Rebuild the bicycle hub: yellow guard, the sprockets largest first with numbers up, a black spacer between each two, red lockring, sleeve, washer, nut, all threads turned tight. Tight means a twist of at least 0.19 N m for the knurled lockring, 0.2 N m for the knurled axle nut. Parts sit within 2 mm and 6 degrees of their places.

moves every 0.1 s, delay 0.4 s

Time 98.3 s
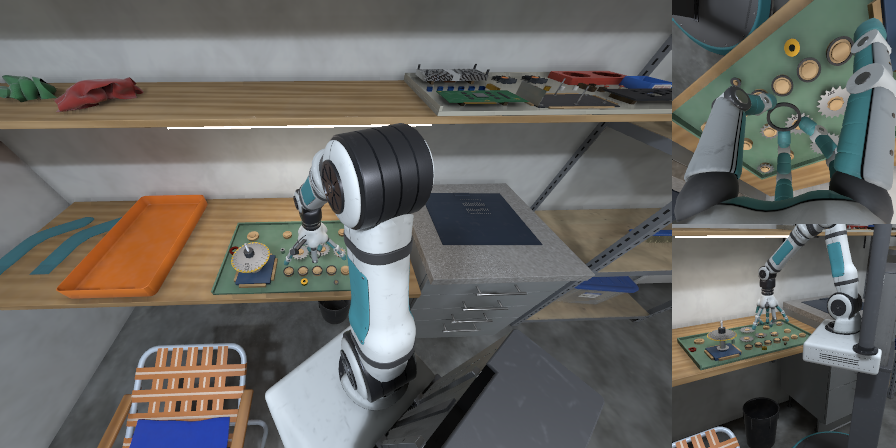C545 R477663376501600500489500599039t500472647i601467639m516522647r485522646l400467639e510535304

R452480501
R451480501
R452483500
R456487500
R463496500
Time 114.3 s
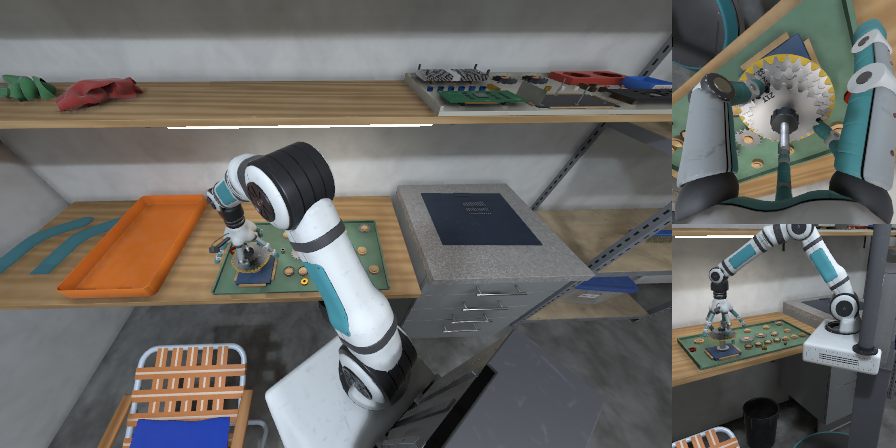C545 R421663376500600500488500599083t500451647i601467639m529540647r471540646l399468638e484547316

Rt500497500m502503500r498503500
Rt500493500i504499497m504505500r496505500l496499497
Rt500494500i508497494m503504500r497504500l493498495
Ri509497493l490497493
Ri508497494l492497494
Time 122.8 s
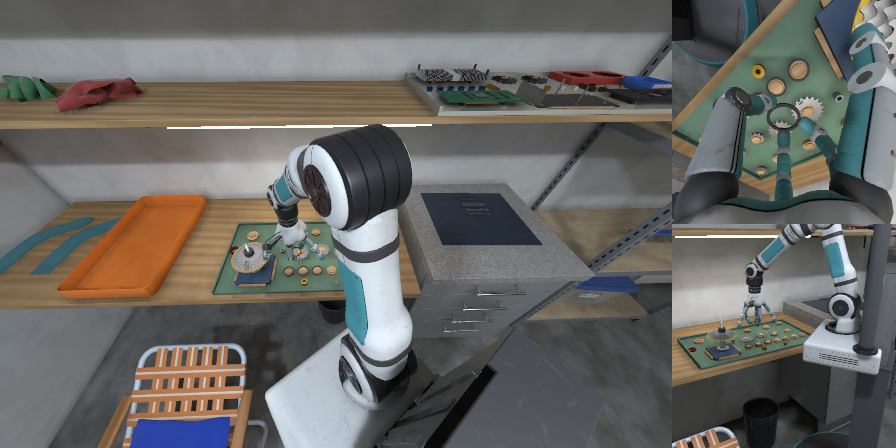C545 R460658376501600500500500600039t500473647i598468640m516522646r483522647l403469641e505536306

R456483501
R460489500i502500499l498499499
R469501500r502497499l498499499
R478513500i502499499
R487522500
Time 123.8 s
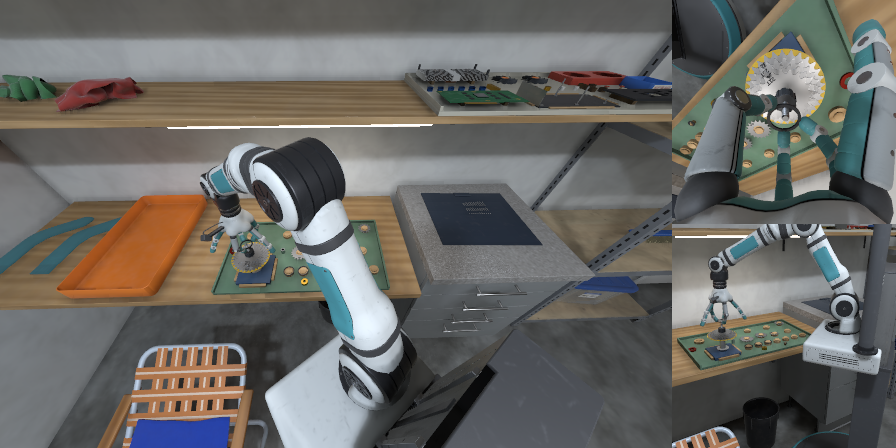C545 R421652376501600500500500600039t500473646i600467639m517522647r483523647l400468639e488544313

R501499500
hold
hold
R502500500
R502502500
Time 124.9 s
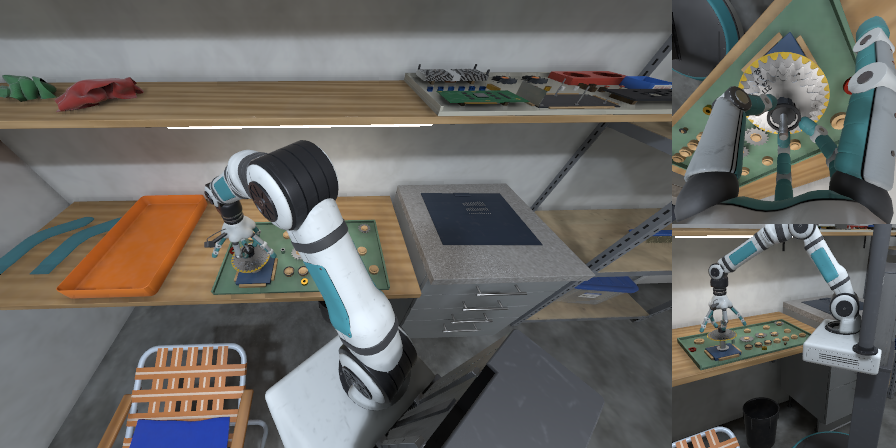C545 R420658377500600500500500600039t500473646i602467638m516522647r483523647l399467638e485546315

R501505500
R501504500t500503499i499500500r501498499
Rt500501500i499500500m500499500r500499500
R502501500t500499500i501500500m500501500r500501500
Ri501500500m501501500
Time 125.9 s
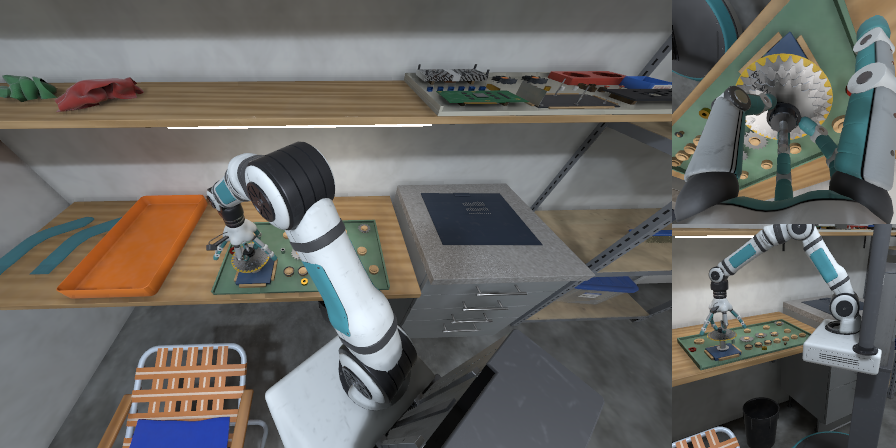C545 R420662377500600500500500600040t500472646i603467638m517523646r483523646l399467638e484547316

Rt500493501i508497493m504506501r496506501l491498494
Rt500495501i507497494l493498495
Ri505498496m502503501l495498496
Rt500502500m499499500r501499500
Rt500505499i496502504m498497499r503497499l501500501
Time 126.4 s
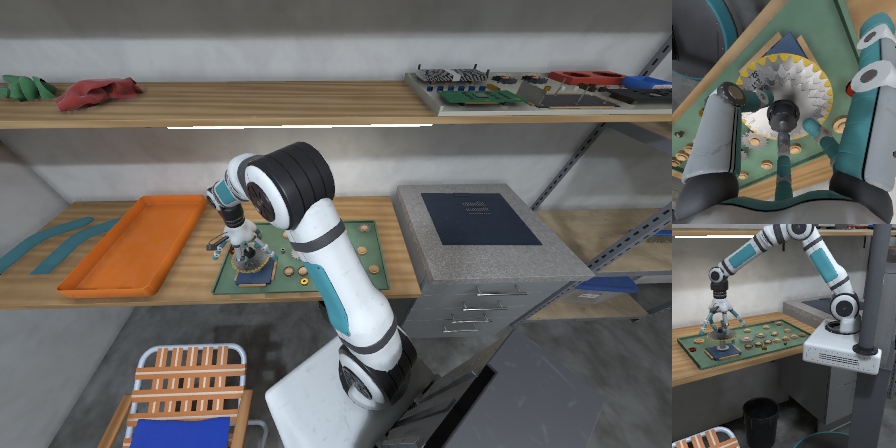C545 R420662377500600500500500600052t500466646i606466635m520528646r480528646l394466635e484547316

Ri495502505l504501504
R502500499i495502505l505502504
R502495499500501500500t500497500i499500501m501502500r498502500l502501502
R503488500500502500500t500489501i503499497m506508501r493508501l497499497
R508479503500503500500t500484501i505498495m509512501r491512501l495498495
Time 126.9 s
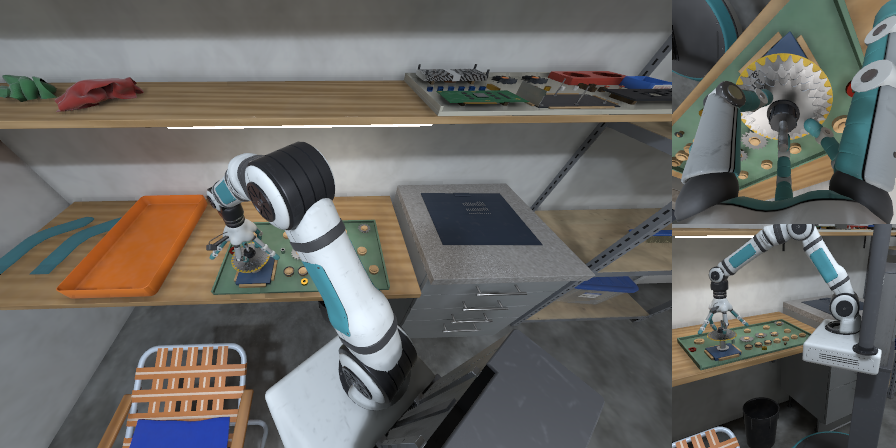C545 R420662377500600500500500600051t500468646i609465632m520527646r480527646l390464631e484547316

R515475507500504500500t500487501m508511501r492511501
R527483513500504500500t500492500l497499498
R536496518500504500500l498499498
R542508520500504500500l496499496
R544514521500504500500
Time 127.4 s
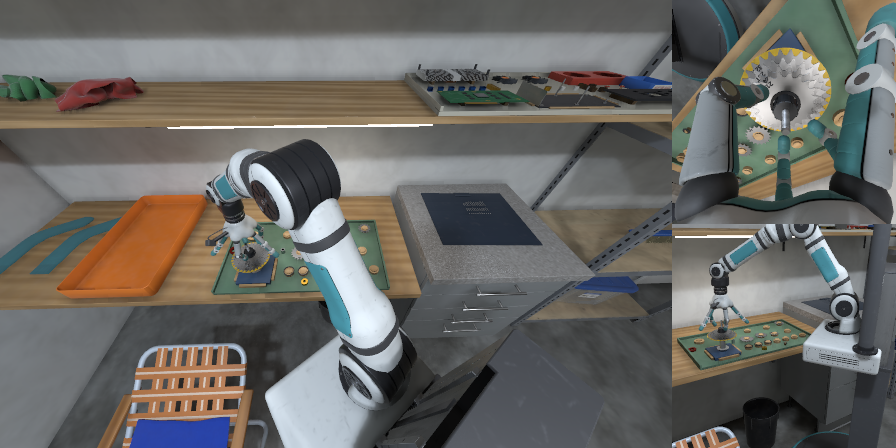C545 R423654378500600500504500600075t500454647i609464633m527537647r473536647l391464633e488544314

R545516521500504500500
R545516521500504500500
R544517521500504500500
R541520520501504499500
R532526515501504499500
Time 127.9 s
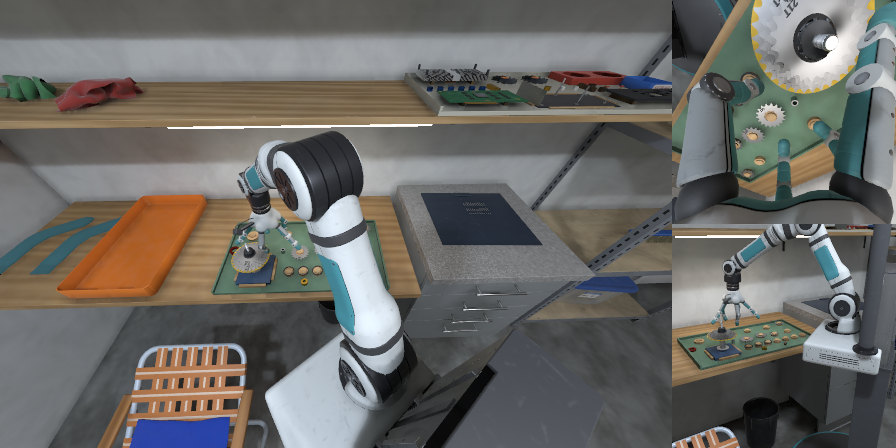C545 R442657387500600500511500599082t500451647i609464632m529540647r471540647l388463630e494543316

R521532509500504500500
R509532503500504500500
R500527499501504500500
R496518497501503500500
R496510497500502500500
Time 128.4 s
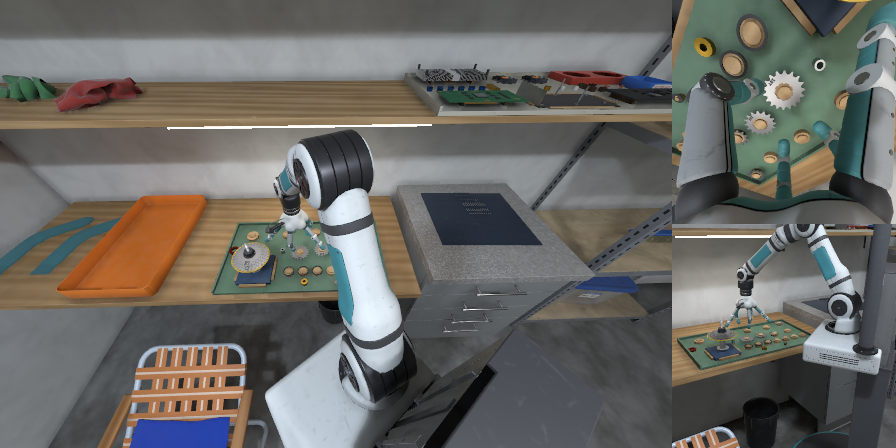C545 R462670397500600500518500598082t500451647i609464632m529540647r471540647l387463629e498545324

R498504498500502500500
R500501499
hold
hold
R501503500
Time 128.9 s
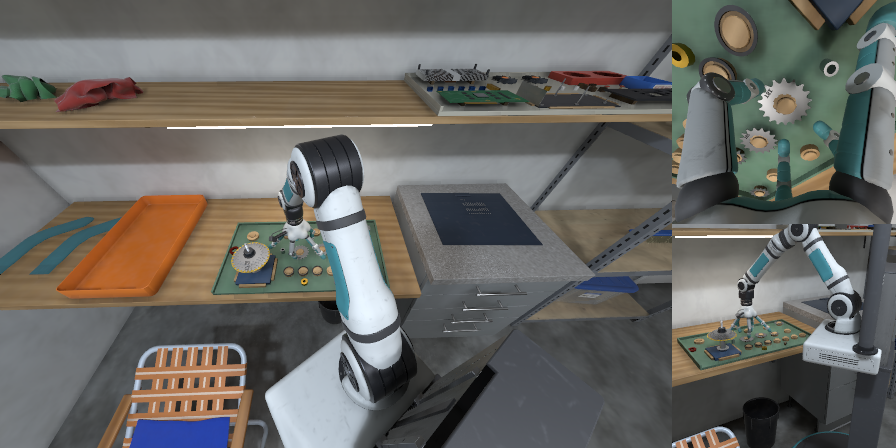C545 R461681397500600499524501597082t500451647i609464632m529540647r471540647l387463629e496550330

R500507500
R500512500
R500515500
R501513499
R501507500
R501503499
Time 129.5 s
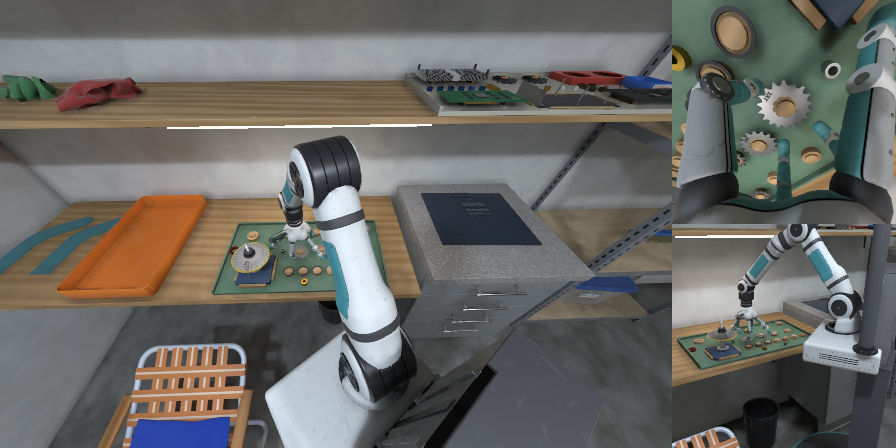C545 R461683397500600500525500597082t500451647i609464632m529540647r471540647l387463629e495551331

hold
hold
Rt500502500m499498500r501498500
R501499500t500505500m497496500r503496500
Rt500508500m495493500r505493500
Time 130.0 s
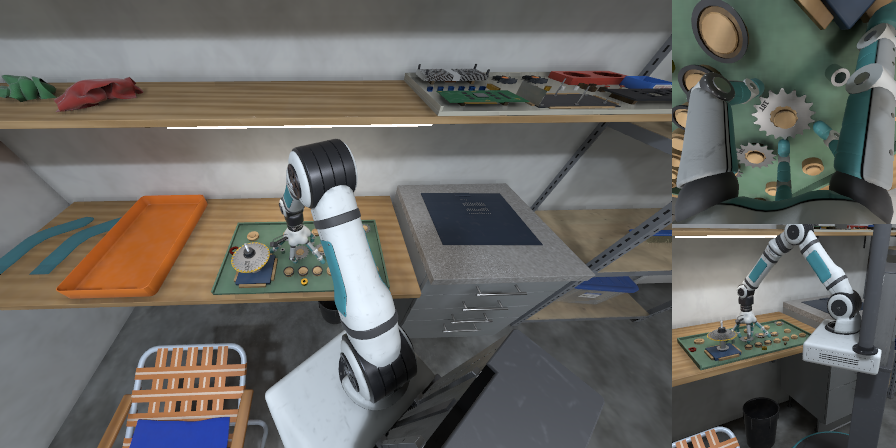C545 R461688397500600500525500597082t500451647i609464632m529540647r471540647l387463629e494553333

Rt500505500m497496500r503496500
Rt500505500m497496500r503496500
Rt500502499m499499499r501499499
Rt500503499i501500499m498497499r502498499l504501503
R501498500i500501500l505502504
R501496500i499500501
R501494499l503501503
R501492499
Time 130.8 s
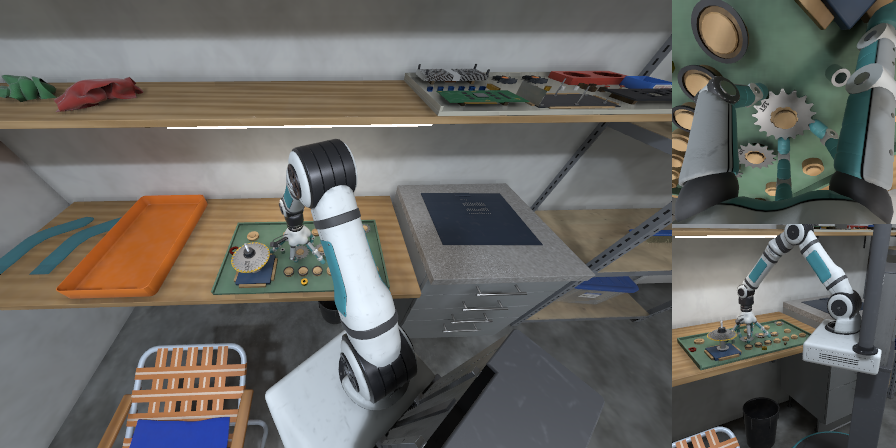C545 R461688397500600500525500597070t500457647i609464632m526535647r475535647l387463629e494553333

R500488500i501500499l502501502
R500485500l504501503
R501486500
R501490499i498501501l503501502
R501494500
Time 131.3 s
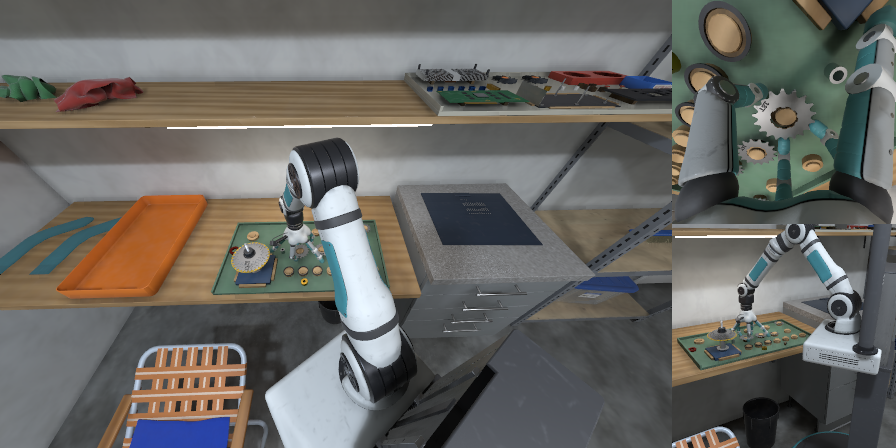C545 R461686397500600500525500597070t500457647i608465634m525535647r475535647l393465634e494552332

Ri496501503
hold
hold
R500493499
R499484498
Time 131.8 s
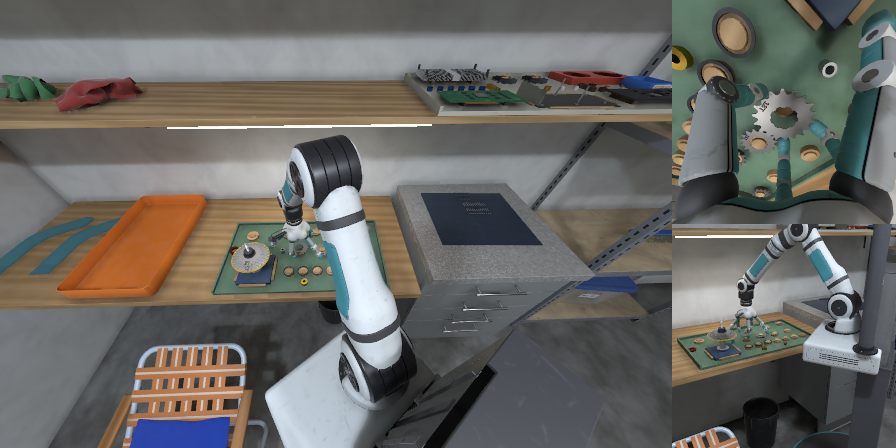C545 R461681397500600500525500597070t500457647i605466635m525535647r475535647l397467637e496550330

R495472496
R490462494
R480458490
R471460485r501497499
R465464481
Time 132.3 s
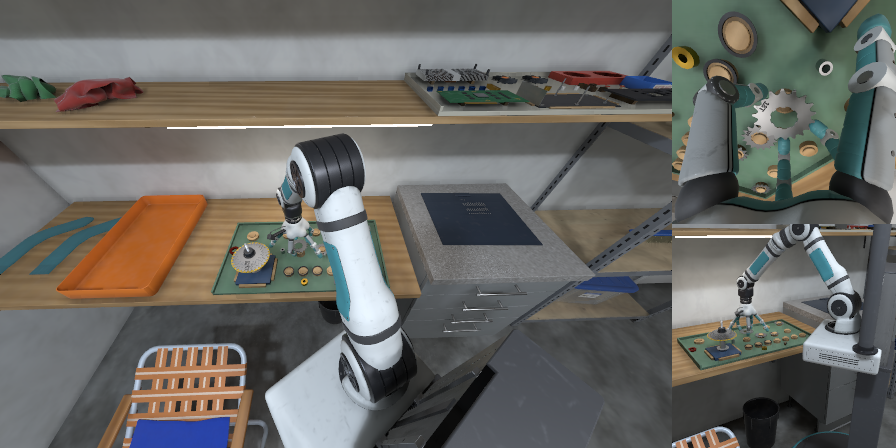C545 R461676397500600500525500597070t500457647i603466637m525535647r475535647l397467637e496549328

R461467479
R460471478
R459473479
R462478480
R465485481
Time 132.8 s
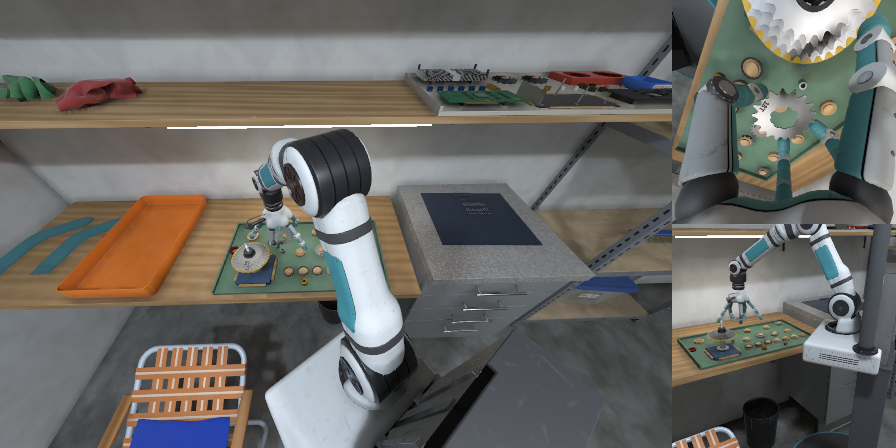C545 R446656390500600500525500597070t500457647i603466637m525535647r475534646l397467637e497543318

R472499485
R479513489
R488523493
R495527496
R500521499
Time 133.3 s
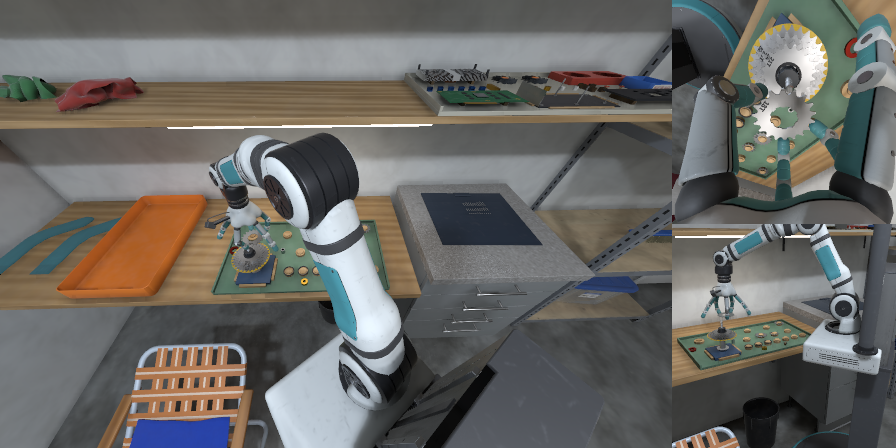C545 R426645379500600500525500597070t500457647i603466637m525535647r475534646l397467637e492542312

R501513500
R501505500
hold
hold
hold
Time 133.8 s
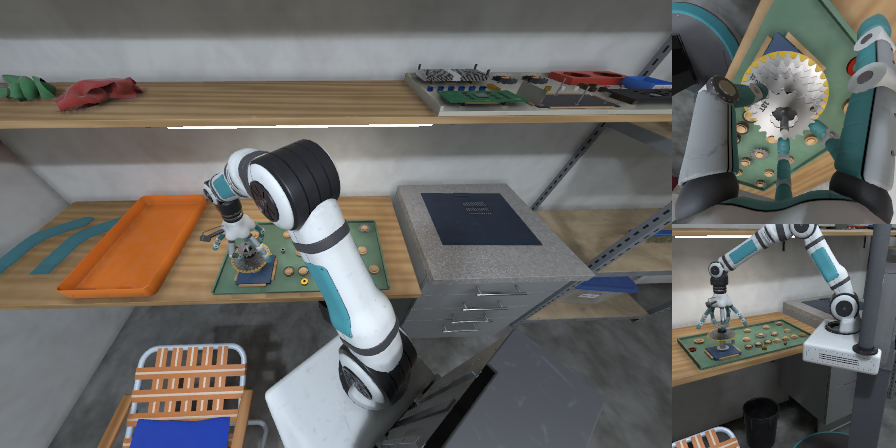C545 R421657376500600500525500597070t500457647i603466637m525535647r475534646l397467637e486546315

Rm499497499r501499500
hold
R502498500
hold
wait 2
R501501500
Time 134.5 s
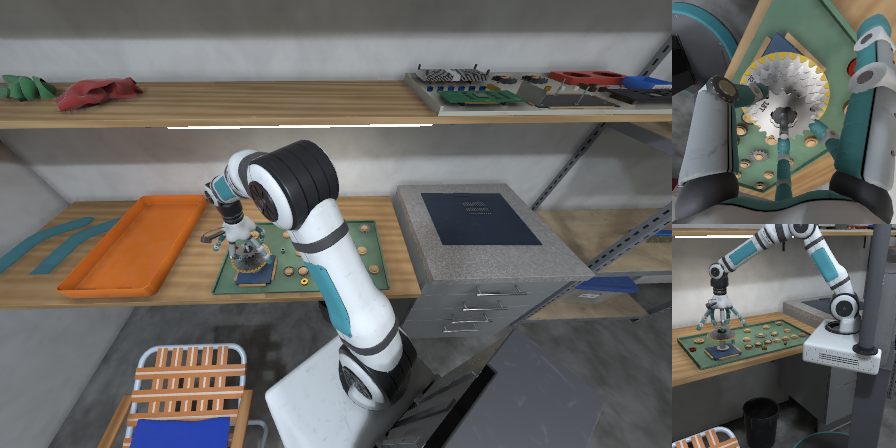C545 R421658376500600500525500597070t500457647i603466637m526534646r474535646l397467637e486546315

R501502500
R501502500
R502502500
hold
hold
R501500499
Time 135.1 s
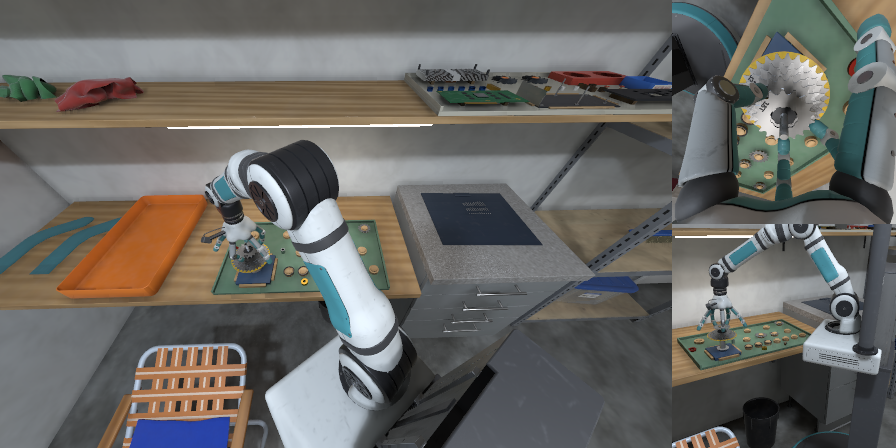C545 R421658377500600500525500597070t500457647i603466637m526534646r474535646l397467637e485546315

hold
R501500500
R502501500
R502502500m498498500
R501503500
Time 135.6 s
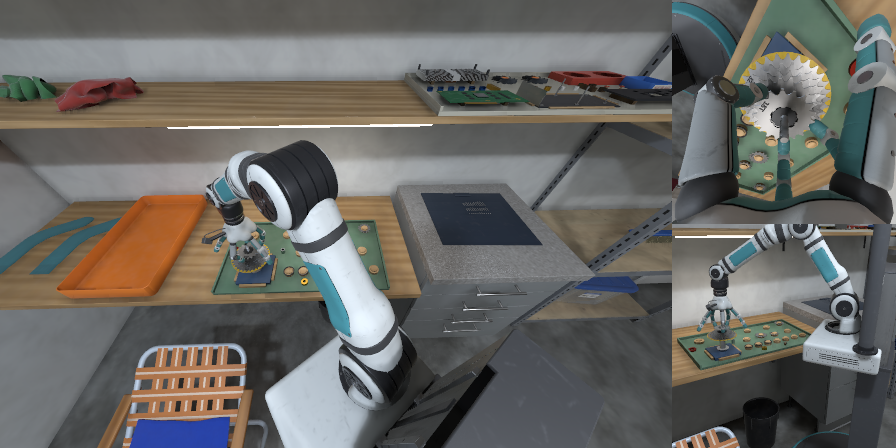C545 R421659376500600500525500597070t500457647i603466637m526534646r474535646l397467637e485546315

R501504500
R501503500m499499500
R502502500t500501500r500499500
Rt500499500m501500500r500501500
Rm501501500
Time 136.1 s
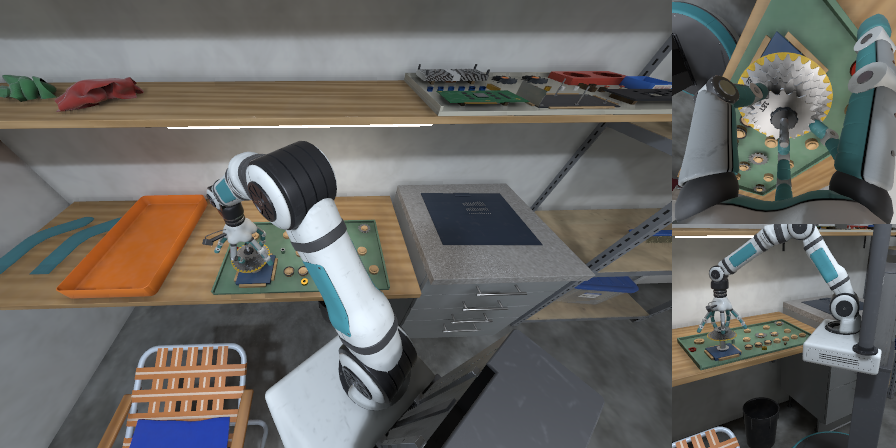C545 R421661377500600500525500597070t500457647i603466637m525535647r474535646l397467637e485547316

Rt500499500r499501500
Rt500499500m501502500r499501500
Rt500497500m502503500r498503500
Rt500494500i503499498m503505500r496505500l497499498
R501499499i506498495l494498495
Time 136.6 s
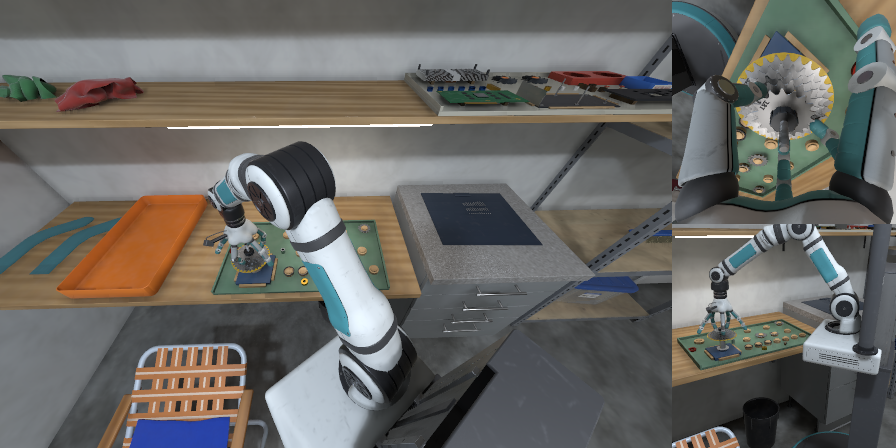C545 R421662377500600500525500597072t500455647i603466637m526535647r474535647l397467637e484547316

Rt500497500i507498494r498503500l493498494
Ri506498495l494498495
Ri504499496
hold
Rl498499499
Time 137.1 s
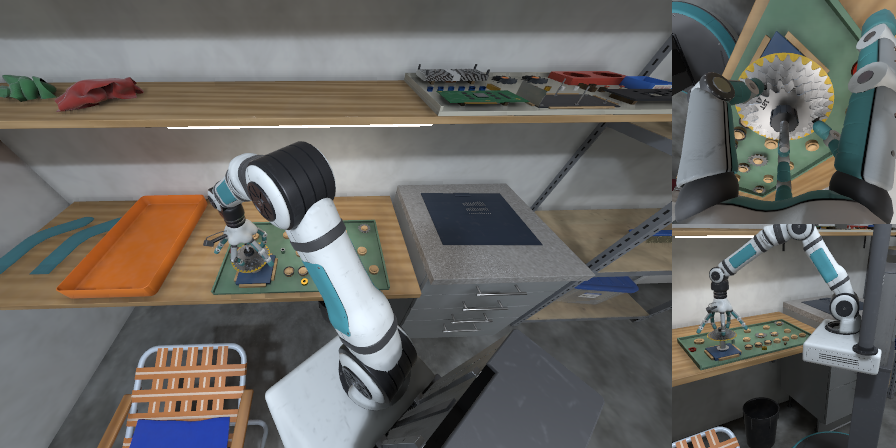C545 R421662376500600500525500597084t500450647i608465633m529540647r471540647l392465633e484547316

Ri504499496
Ri504499496
hold
R501498500t500502500m499498500r501499500
R501493500500499500500t500505500m497496500r503496500
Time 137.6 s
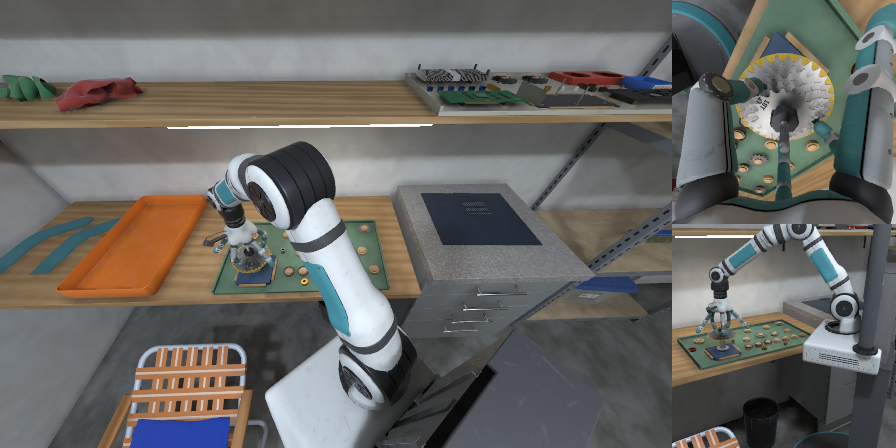C545 R421662376500600500525500597084t500450647i609465633m529540647r471540647l387463629e484547316

R502486500500498500500t500509500m495493500r505493500
R505476500500497500500t500511500m493491500r506491500
R509469500500496500500t500511500m493490500r507490500
R516474499500496500500t500503499m498497499r502498499
R525486499500496500500t500513495i502499498m493490496r507491496l503501502
R535500499500496500500t500502500i504498496m498498500r501499500l500500499
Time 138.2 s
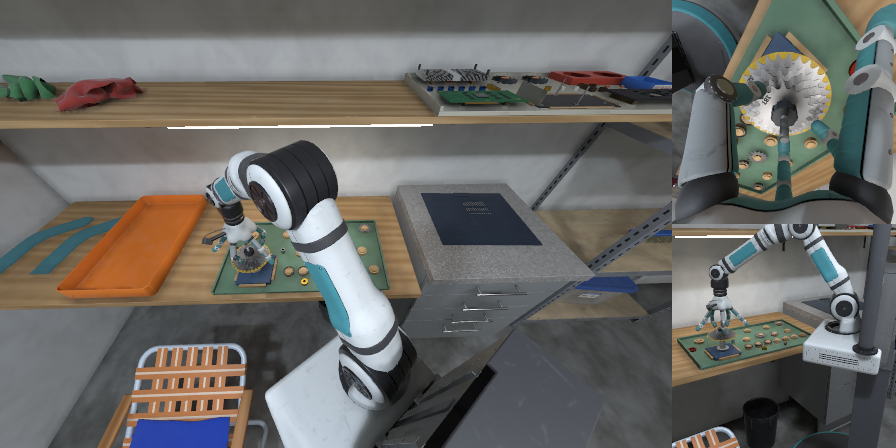C545 R421656376500600500522500598069t500458647i609465633m525534647r475535647l387463629e486545315

R543510499500496500500t500502501m498498501r501498501l499500499
R547517498500496500500t500499501i504499496m500500501r500500501l498500499
R548521498500496500500t500513495i501500499m493490496r507490496l501501502
R548523498500496499500t500500501i503499497m501500500r501499500l500500501
R547523498500496499500t500505499i502499498m497495498r503496499l502500501
